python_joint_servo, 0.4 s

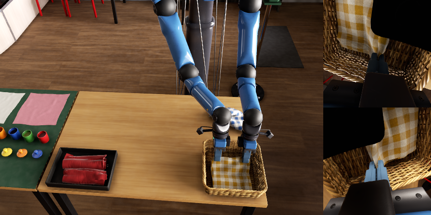R joints -20 47 52 -8 -84 -62, 713 -11 65, 28 -3 -96, 95 -12 28, 6. L joints -9 43 58 0 -85 -88, 729 114 65, 28 -4 -96, -95 12 -28, 4. Torso joints 607. Base. Camera 1439 -252 1156, -70 0 -72, 3 100 -3
right.servo_j([-0.357, 0.815, 0.904, -0.131, -1.467, -1.087])
right.gripper.move(0.006)
left.servo_j([-0.157, 0.754, 1.019, -0.006, -1.487, -1.541])
left.gripper.move(0.004)
torso.move(0.607)
base.move(0.000, 0.000, 0.000)

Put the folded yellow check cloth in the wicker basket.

right.servo_j([-0.355, 0.825, 0.836, -0.090, -1.491, -1.087])
right.gripper.move(0.005)
left.servo_j([-0.156, 0.762, 0.955, 0.000, -1.525, -1.546])
left.gripper.move(0.000)
